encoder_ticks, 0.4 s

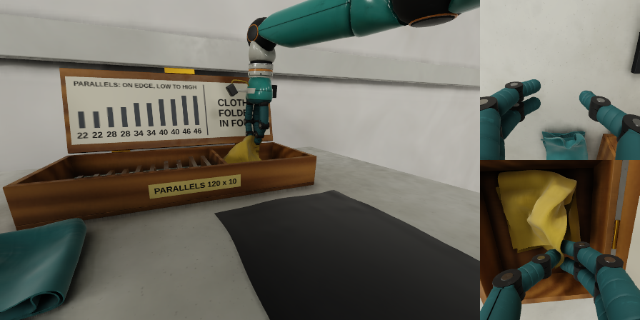R joints 104 47 -74 46 92 -88 22, 671 -253 100, 7 1 -100, 100 0 7, 0, tips 0 -8 146, 12 6 148, -12 6 148. L joints 140 102 -121 115 -74 81 34, 406 390 145, 1 0 -100, 100 0 1, 44, tips 0 31 145, 12 -30 146, -12 -31 146. Torso joints 441. Base. Head -20 15. Camera 192 -32 179, 91 -33 -26, -34 -94 0
3228,2581,1206,2576,3099,1046,2300,0,0,-8,146,12,6,148,-12,6,148,3641,3210,672,3353,1212,2969,2429,44,0,31,145,12,-30,146,-12,-31,146,441,0,0,2048,1819,2219

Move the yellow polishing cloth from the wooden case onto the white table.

3245,2575,1213,2592,3091,1046,2326,0,0,3,142,12,-4,144,-12,-3,144,3641,3210,672,3353,1212,2969,2430,44,0,31,145,12,-30,146,-12,-30,146,441,0,0,2048,1820,2219
